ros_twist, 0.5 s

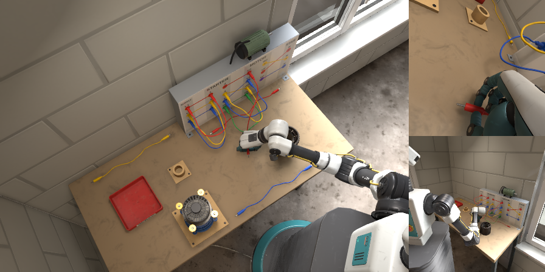R 479 -331 19, 2 -2 -100, 95 32 1, 0, tips 18 35 105, 21 56 107, 6 43 71, -10 40 63, -21 40 56. Base. Camera 414 201 1418, 18 -35 -92, -94 -35 -5

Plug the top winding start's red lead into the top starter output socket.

twist: {linear: {x: -0.003, y: 0.019, z: 0.116}, angular: {x: 0.34, y: -0.01, z: -0.80}}
gripper: {position: 0.000}
thumb: {thumb_x: 0.000, thumb_y: 0.000, thumb_z: 0.000}
index: {index_x: -0.001, index_y: -0.002, index_z: 0.000}
middle: {middle_x: 0.000, middle_y: 0.000, middle_z: -0.010}
ring: {ring_x: 0.000, ring_y: 0.002, ring_z: -0.009}
little: {little_x: 0.000, little_y: 0.002, little_z: -0.007}
cmd_vel: {linear: {x: 0.000, y: 0.000}, angular: {z: 0.000}}
